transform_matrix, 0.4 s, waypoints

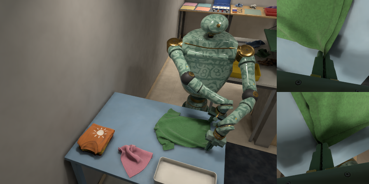R 344 99 33, -20 -29 -94, -7 -95 31, 2. L 599 86 31, 12 -31 -94, 5 95 -31, 3. Base. Camera 1480 -74 1072, -76 -24 -60, -29 96 -2
right matrix: 0.978 -0.068 -0.199 0.344 -0.126 -0.948 -0.292 0.099 -0.169 0.311 -0.935 0.033; gripper: 0.002
left matrix: -0.991 0.054 0.119 0.599 0.015 0.949 -0.314 0.086 -0.130 -0.309 -0.942 0.031; gripper: 0.003
base: 0.000 0.000 0.000

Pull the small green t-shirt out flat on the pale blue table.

right matrix: 0.978 -0.068 -0.199 0.344 -0.126 -0.948 -0.293 0.100 -0.168 0.311 -0.935 0.033; gripper: 0.005
left matrix: -0.991 0.054 0.119 0.599 0.014 0.949 -0.314 0.087 -0.130 -0.309 -0.942 0.030; gripper: 0.006
base: 0.000 0.000 0.001
